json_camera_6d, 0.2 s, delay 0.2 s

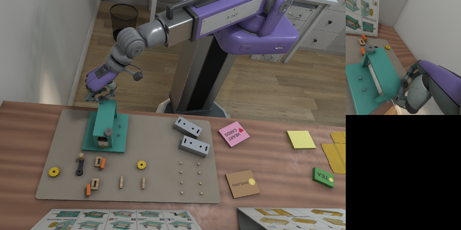R -242 -51 793, -16 57 81, -86 32 -40, 2, tips 18 31 104, 19 64 105, 7 32 77, -8 29 70, -16 30 60. Base. Camera 766, 18 -57 -81
{"arm": {"position": [-0.242, -0.051, 0.793], "rotation": [0.488, 0.756, -0.436, -0.858, 0.325, -0.397], "gripper": 0.002, "thumb": [0.018, 0.031, 0.104], "index": [0.019, 0.064, 0.105], "middle": [0.007, 0.032, 0.077], "ring": [-0.008, 0.029, 0.070], "little": [-0.016, 0.030, 0.060]}, "base": [0.000, 0.000, 0.000]}

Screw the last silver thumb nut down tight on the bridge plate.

{"arm": {"position": [-0.239, -0.049, 0.793], "rotation": [-0.368, 0.721, -0.588, -0.914, -0.396, 0.087], "gripper": 0.000, "thumb": [0.018, 0.037, 0.101], "index": [0.020, 0.056, 0.101], "middle": [0.007, 0.032, 0.071], "ring": [-0.008, 0.028, 0.064], "little": [-0.016, 0.031, 0.058]}, "base": [0.000, 0.000, 0.000]}
